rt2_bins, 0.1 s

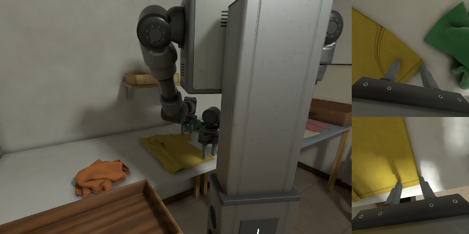R 269 12 785, 0 0 -100, 40 -92 0, 45. L 577 78 785, 12 6 -99, 40 -91 0, 53. Base. Camera -531 256 1234, 95 -9 -29, -9 -100 0

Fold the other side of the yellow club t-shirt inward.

0 128 128 127 128 128 128 151 128 128 128 128 128 128 133 128 128 128
